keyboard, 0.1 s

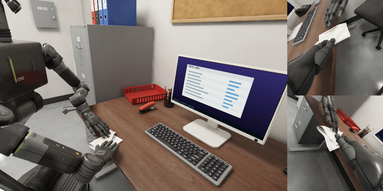R -174 573 525, 3 95 31, 11 -31 94, 30, tips 56 104 75, 27 144 97, 4 153 102, -17 142 101, -40 123 85. L -284 566 724, -1 100 -3, -89 1 45, 30, tips 55 -104 74, 27 -143 97, 5 -153 102, -18 -145 98, -40 -123 85. Camera 1285, 1 39 92, 100 -2 0

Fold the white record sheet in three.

R> d1 w1 l1 L> x1
